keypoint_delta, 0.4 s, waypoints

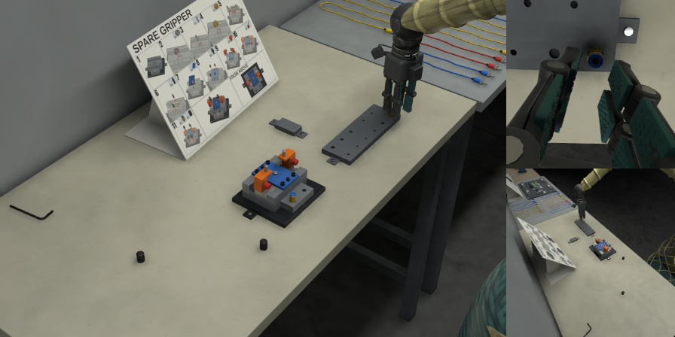R 362 1107 1625, 0 100 0, 79 0 61, 28. Base. Camera 1164, 0 63 78, 100 0 0

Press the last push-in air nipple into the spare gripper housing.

R500520500500500500500500500 B500500500
